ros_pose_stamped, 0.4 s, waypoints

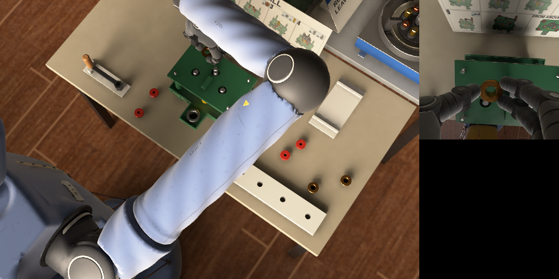R 716 -21 1028, 0 1 -100, 0 -100 -1, 26, tips 0 -24 176, 15 25 178, -15 23 177. Base. Camera 196 -504 2509, 19 20 -96, 59 -81 -5
pose: {position: {x: 0.7158, y: -0.0214, z: 1.0277}, orientation: {x: -1.000, y: 0.000, z: -0.002, w: 0.004}}
gripper: {position: 0.0257}
thumb: {thumb_x: 0.0000, thumb_y: -0.0240, thumb_z: 0.1758}
index: {index_x: 0.0152, index_y: 0.0249, index_z: 0.1776}
middle: {middle_x: -0.0152, middle_y: 0.0235, middle_z: 0.1773}
base: {forward: 0.0000, left: 0.0000, turn_left: 0.000}

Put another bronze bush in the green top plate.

pose: {position: {x: 0.6972, y: -0.0666, z: 1.0180}, orientation: {x: -0.999, y: -0.052, z: 0.002, w: 0.002}}
gripper: {position: 0.0108}
thumb: {thumb_x: 0.0000, thumb_y: -0.0140, thumb_z: 0.1724}
index: {index_x: 0.0152, index_y: 0.0160, index_z: 0.1750}
middle: {middle_x: -0.0152, middle_y: 0.0157, middle_z: 0.1749}
